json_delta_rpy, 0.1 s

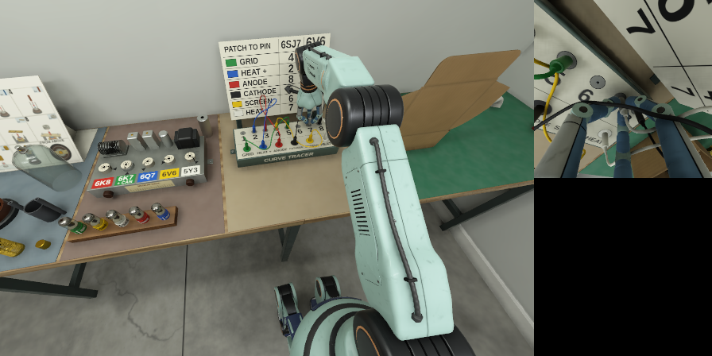R 662 -86 77, 6 -20 -98, 25 -95 21, 10, tips 0 -13 148, 11 6 148, -11 7 148. Base. Head -10 56. Camera 46 198 621, 55 -10 -83, -17 -98 0

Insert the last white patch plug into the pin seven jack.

{"arm": {"grip": 0.00, "thumb": {"thumb_x": 0.0, "thumb_y": 9.3, "thumb_z": -5.2}, "index": {"index_x": -9.5, "index_y": -5.3, "index_z": -8.0}, "middle": {"middle_x": 11.6, "middle_y": -6.6, "middle_z": -8.1}}}
